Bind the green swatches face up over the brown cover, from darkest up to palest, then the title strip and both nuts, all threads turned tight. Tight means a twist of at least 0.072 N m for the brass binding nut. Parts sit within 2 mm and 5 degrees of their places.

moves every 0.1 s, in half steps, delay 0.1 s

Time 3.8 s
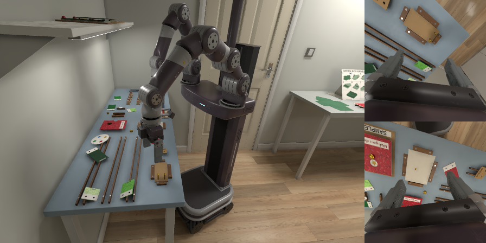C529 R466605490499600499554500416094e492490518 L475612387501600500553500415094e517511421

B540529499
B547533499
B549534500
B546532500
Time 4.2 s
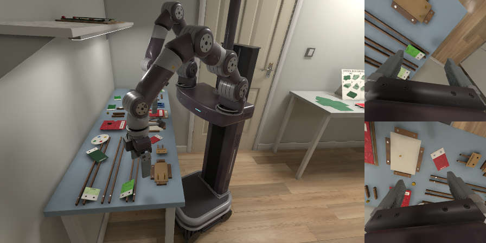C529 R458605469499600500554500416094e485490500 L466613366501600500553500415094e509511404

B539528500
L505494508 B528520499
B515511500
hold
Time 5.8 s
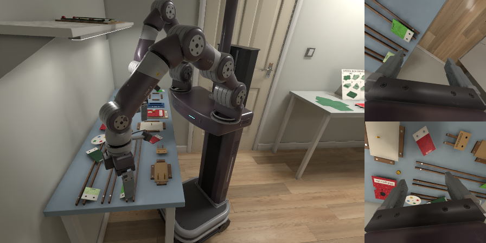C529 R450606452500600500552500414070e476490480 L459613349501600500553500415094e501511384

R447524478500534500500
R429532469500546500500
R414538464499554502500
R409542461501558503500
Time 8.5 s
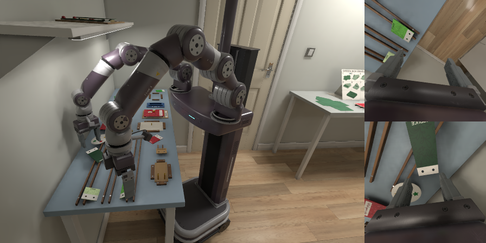C529 R395633426500600500438500422062e439534459 L459613349501600500553500415094e501511384

R500528493
R502526497
R503518499
R502512501
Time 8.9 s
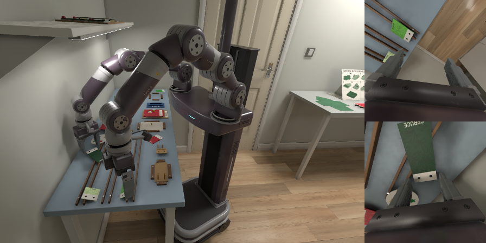C529 R394639424500600501437501422062e438539457 L459613349501600500553500415094e501511384

hold
hold
R502498501498502499500
hold
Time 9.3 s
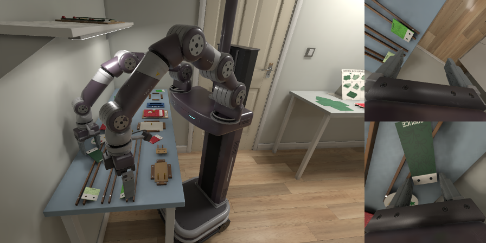C529 R395641424500600500437500422062e438541457 L459613349501600500553500415094e501511384

hold
R501498503500500500485
hold
hold
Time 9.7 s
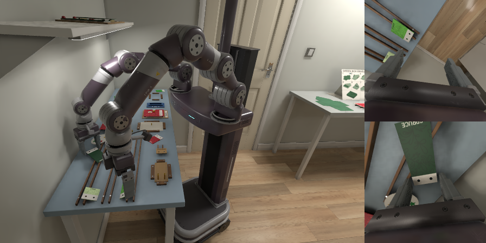C529 R395641424501600500437500423060e437541457 L459613349501600500553500415094e501511384

R502498501499500502493
hold
hold
R503484502 L512484503500498500500
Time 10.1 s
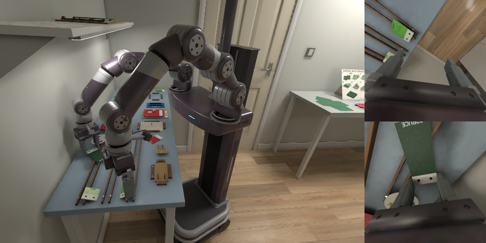C529 R395641424500600499437500423052e438540457 L459613349501600500553500415094e501511384

R504468500500498500500 L526468504500494500500
R514450497500490500500 L548446507500490500500
R528440494500480500500 L569434511500484500500
R545442488500466500500 L591432513500478500500
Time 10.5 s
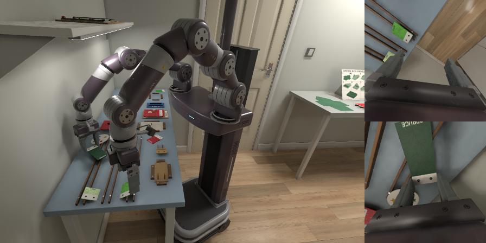C529 R395636423500600499439499421052e439536458 L464607350501600500557500417094e506506386

R561454482501452498500 L607440514500474500500
R579472477501440498500 L619458514500472500500
R588488473501432498500 L621478515501472498500
R592496471500428500500 L621492515501472498500
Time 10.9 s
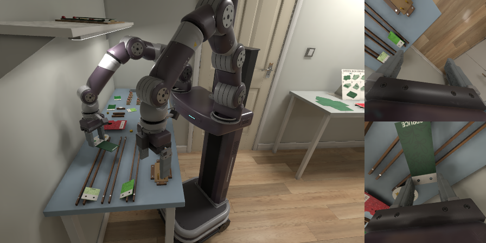C529 R405627420500600500462500408052e447525456 L482596352499600500568500427094e521493392

R594500472498426499500 L619496514501472498500
R596500471499424497500 L621498515499472497500
R596498471499426497500 L617498517499472497500
R595498473501426498500 L602500515499476497500
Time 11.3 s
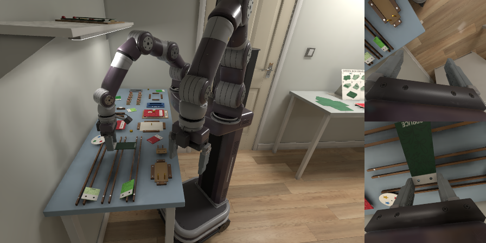C529 R427626413500600500521500402052e457519452 L509594355499600500583501444094e535487398

R594498472498426499500 L582500512501480498500
R594500472499426497500 L558498509501488498500
R592498471499426497500 L536498506499492497500
R594502472501426498500 L517498504
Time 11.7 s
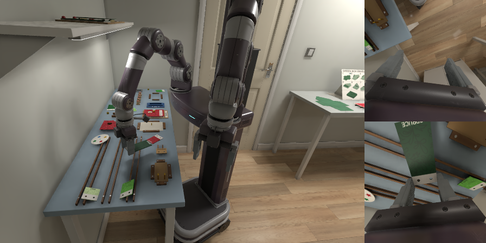C529 R447626407500600500568500427052e468516447 L527594357499600500590501457094e542485402

R594504472498426499500
R594510472498426499500
R589512471499430497500
R579514477501440498500
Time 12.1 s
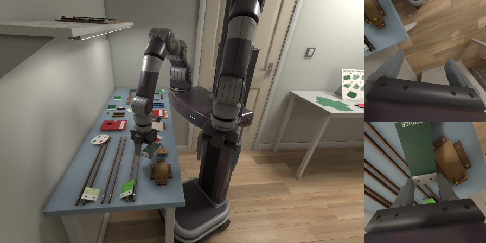C529 R467627401499600500596501473052e480516443 L529594357500600500591500458094e543485402

R562514480498452499500
R544512487498466499500
R528508494498478499500
hold
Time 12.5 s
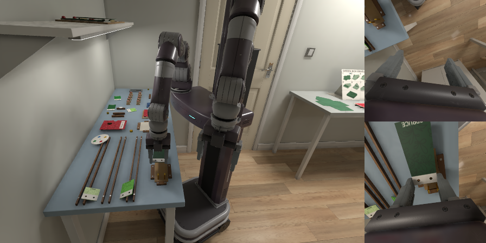C529 R481631397500600500600500509052e488519439 L529594357500600500591500458094e543485402

hold
R499498502500500500500
hold
R502498501
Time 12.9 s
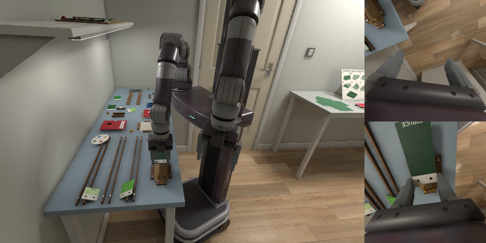C529 R482631396500600500599500513052e488519439 L529594357500600500591500458094e543485402

hold
L502498504
L501496506
hold
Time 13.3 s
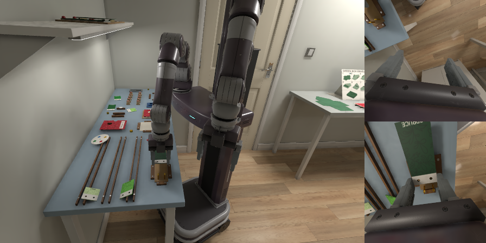C529 R482631396500600500599500513052e488519439 L529594357500600500591500458094e543485402

hold
hold
R502500489
R505502477
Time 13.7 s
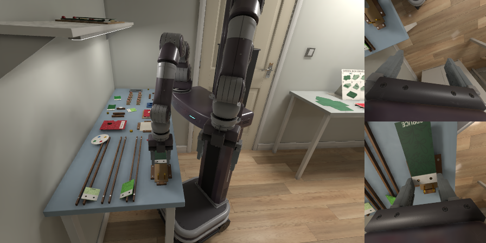C529 R482631396500600500599500513052e488519439 L529594358500600500591500458094e543484403

R508506465
R508506458
R507506459
R506508468
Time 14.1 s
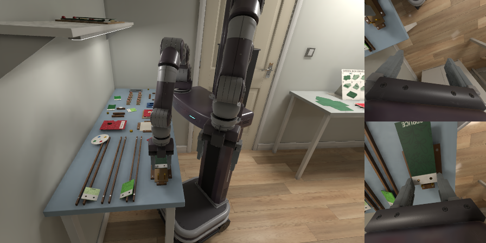C529 R484632389500600501599500513052e489524435 L529594358500600500591500458094e543484403

R504506479 L501498503
R503504488
hold
hold
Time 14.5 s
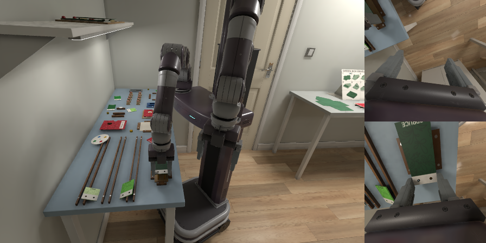C529 R484634384500600501599500513052e490528433 L529594357500600500591500458094e543484403

R501498503
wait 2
R501502503
R501506503
R499510502
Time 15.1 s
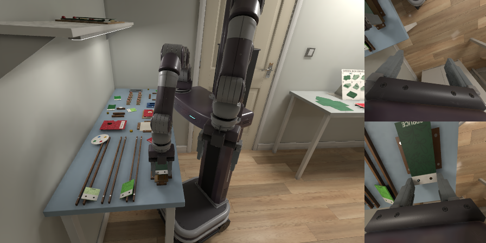C529 R485634383500600500599500513052e490529433 L529594357500600500591500458094e543484403

R499510502
R501510503
R501510503
R501506503
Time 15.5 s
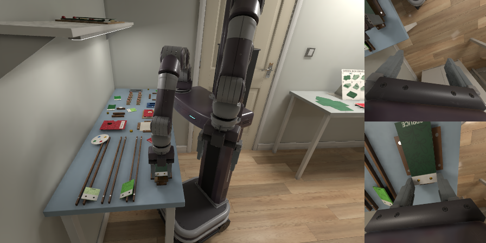C529 R484637383500600500599500513052e490530432 L529594357500600500591500458094e543484403

hold
hold
R501504503
R501512503
